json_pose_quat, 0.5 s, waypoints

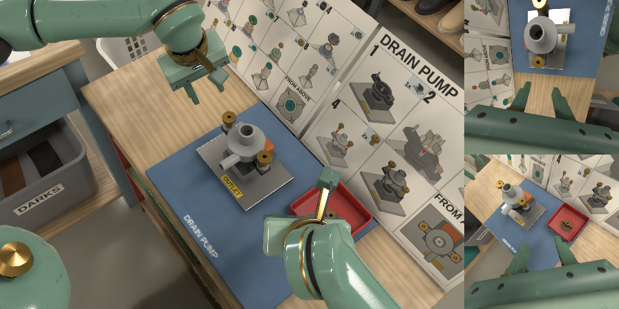R 512 -118 198, 43 33 -84, 60 -80 -1, 50. L 630 163 181, 18 -10 -98, -88 43 -21, 42. Base. Camera 255 -184 831, 40 30 -87, 62 -78 2
{"right": {"position": [0.512, -0.118, 0.198], "rotation": [0.093, -0.910, -0.302, -0.270], "gripper": 0.050}, "left": {"position": [0.630, 0.163, 0.181], "rotation": [0.052, -0.524, 0.845, -0.093], "gripper": 0.042}, "base": [0.000, 0.000, 0.000]}

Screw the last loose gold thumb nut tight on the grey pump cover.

{"right": {"rotation": [0.092, -0.910, -0.302, -0.270]}, "left": {"position": [0.624, 0.217, 0.190], "rotation": [0.033, -0.795, 0.572, -0.201], "gripper": 0.046}}
